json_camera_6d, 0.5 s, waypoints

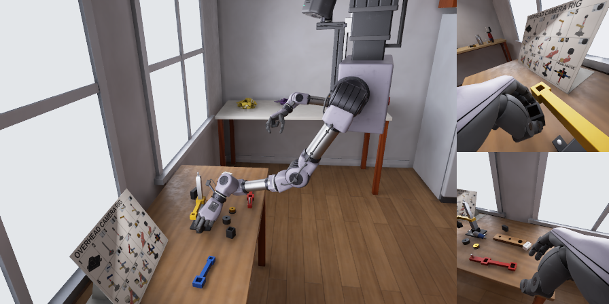R 272 -121 1839, -8 99 -8, -97 -5 25, 48, tips 15 16 124, 23 78 126, 5 79 125, -11 40 66, -27 38 59. L -124 320 1397, -34 79 51, 41 -36 84, 26, tips 15 -27 124, 22 -68 125, 5 -68 125, -12 -41 57, -27 -39 52. Base. Camera 897, -5 -92 -38
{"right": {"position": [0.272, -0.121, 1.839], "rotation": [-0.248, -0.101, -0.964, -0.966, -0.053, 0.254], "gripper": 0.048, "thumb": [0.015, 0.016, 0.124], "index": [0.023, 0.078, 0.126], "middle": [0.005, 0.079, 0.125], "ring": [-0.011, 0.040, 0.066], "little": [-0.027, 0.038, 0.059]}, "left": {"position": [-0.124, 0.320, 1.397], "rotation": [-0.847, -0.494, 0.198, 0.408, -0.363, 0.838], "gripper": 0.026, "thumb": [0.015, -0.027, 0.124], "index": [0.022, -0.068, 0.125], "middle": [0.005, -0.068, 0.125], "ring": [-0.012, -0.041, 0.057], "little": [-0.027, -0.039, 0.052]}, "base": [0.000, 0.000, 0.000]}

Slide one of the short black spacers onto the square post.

{"right": {"position": [0.272, -0.121, 1.839], "rotation": [-0.248, -0.100, -0.964, -0.966, -0.054, 0.254], "gripper": 0.048, "thumb": [0.015, 0.015, 0.124], "index": [0.024, 0.078, 0.126], "middle": [0.005, 0.079, 0.125], "ring": [-0.011, 0.040, 0.066], "little": [-0.027, 0.038, 0.059]}, "left": {"position": [-0.117, 0.316, 1.394], "rotation": [-0.839, -0.500, 0.215, 0.427, -0.360, 0.830], "gripper": 0.011, "thumb": [0.018, -0.054, 0.114], "index": [0.021, -0.052, 0.121], "middle": [0.005, -0.054, 0.120], "ring": [-0.012, -0.043, 0.056], "little": [-0.027, -0.040, 0.051]}, "base": [0.000, 0.000, 0.000]}
